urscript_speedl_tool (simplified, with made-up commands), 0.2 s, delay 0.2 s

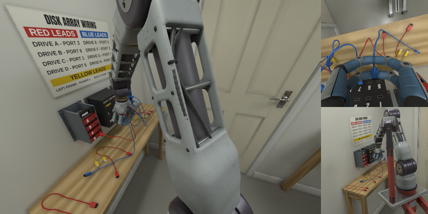R -201 405 507, -8 100 5, -50 0 -87, 0, tips 19 -8 131, 18 4 130, -18 14 130, -18 -14 131. Base. Camera 1414, 0 51 86, 100 0 0

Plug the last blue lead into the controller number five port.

speedl(in_tool([-0.093, 0.000, 0.066, -0.03, 0.01, -0.20]), a=5)
rq_move(255)
set_thumb([0.000, 0.000, 0.000])
set_index([0.000, 0.000, 0.000])
set_middle([0.000, 0.000, 0.000])
set_ring([0.000, 0.000, 0.000])
set_base([0.000, 0.000, 0.00])
